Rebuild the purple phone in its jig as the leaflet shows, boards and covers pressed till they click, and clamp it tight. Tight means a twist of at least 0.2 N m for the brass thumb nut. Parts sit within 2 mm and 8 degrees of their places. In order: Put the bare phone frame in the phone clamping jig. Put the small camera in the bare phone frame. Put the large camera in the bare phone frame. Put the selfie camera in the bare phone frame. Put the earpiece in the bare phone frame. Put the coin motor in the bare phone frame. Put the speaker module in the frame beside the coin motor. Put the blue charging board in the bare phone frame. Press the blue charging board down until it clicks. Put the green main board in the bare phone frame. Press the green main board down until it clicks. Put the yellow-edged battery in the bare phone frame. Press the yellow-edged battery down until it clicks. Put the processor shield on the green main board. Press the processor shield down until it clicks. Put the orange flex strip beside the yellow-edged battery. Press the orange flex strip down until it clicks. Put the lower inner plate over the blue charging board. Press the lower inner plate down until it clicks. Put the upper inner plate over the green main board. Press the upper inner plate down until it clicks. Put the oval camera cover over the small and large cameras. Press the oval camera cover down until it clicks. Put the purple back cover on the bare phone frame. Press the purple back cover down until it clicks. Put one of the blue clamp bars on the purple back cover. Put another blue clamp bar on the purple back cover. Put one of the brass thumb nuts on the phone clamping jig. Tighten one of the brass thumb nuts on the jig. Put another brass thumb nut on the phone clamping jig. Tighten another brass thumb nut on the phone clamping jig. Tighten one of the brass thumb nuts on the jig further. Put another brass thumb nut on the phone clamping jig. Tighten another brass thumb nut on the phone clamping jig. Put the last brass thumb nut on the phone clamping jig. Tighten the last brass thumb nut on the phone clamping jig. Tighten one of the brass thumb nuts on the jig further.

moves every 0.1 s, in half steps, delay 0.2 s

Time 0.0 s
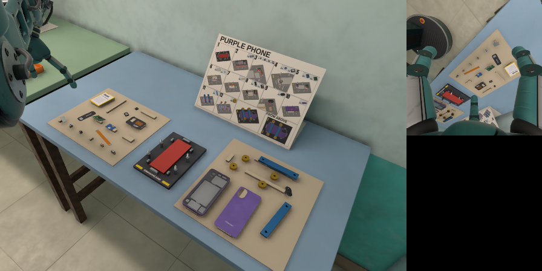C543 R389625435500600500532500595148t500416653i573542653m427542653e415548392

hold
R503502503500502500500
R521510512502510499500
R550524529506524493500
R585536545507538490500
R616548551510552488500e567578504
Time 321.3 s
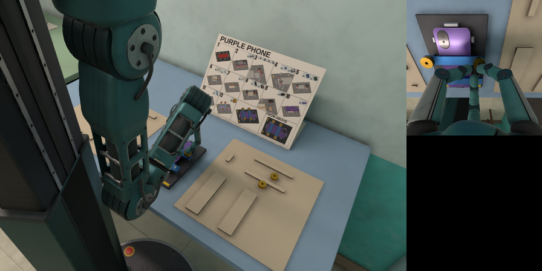C543 R494661409500600500543500410009t500487653i511506653m488507653e468629342

R486502498t500505499i495497499m505497499
R492512498t500503499i496498498
R496520499t500506498i493496496m506496497
R501518502
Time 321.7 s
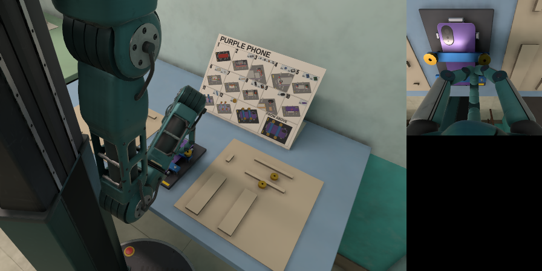C543 R491661409500600500543500410000t500492653i507504654m492504653e467629340

R503510505t500505497
R504504509t500505497i493496496
R506504516
R513504527
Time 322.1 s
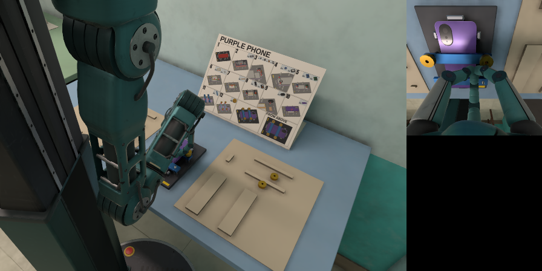C543 R491664409500600500543500410000t500493653i506504653m493504653e467629340

R525502536
R538502534
R544504523t500505497i495497497
R546504507i495497497
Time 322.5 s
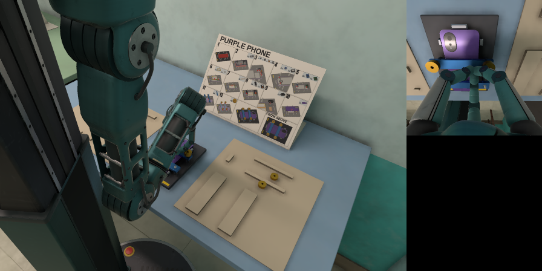C543 R493664414500600500543500410000t500492653i505503653m493504653e471629346

R543500495
R541502474m505497497
R528504458t500504498
R512506449i494497497m503498498
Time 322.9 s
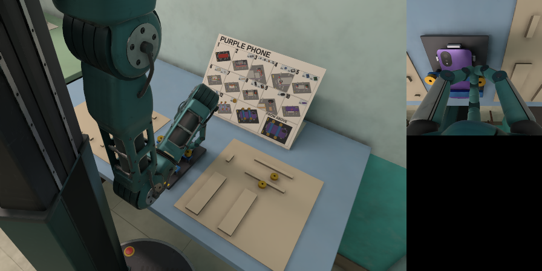C543 R502664417500600501543501410000t500492653i507504653m494503653e473629350

R498506449
R483502456
R472498465
R460500478t500506497i492496495m507496496
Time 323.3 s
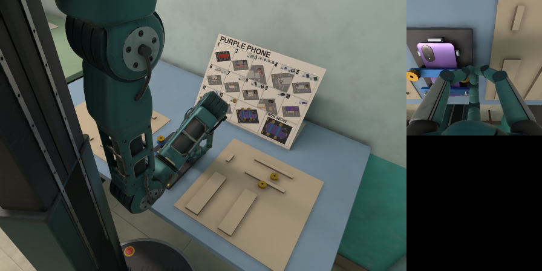C543 R505665407500600500543501410000t500492653i507504653m493504653e469629345

R454502495t500509494i486492490m513493491
R453502512t500512492i483490487m516491488
R460502524t500509494i486492490m513493491
R471502536t500502498i495497497m504498497
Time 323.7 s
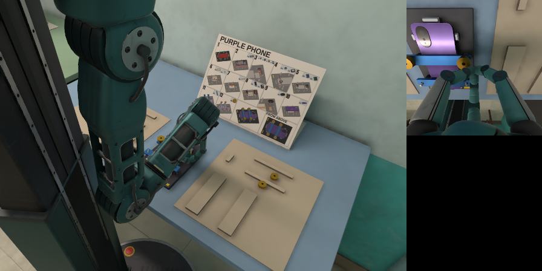C543 R497664403500600500543500410000t500493652i506504653m494504652e465628340

R482500541t500501499i497498498m502499499
R502500544
R523502544m503498498
R537504537
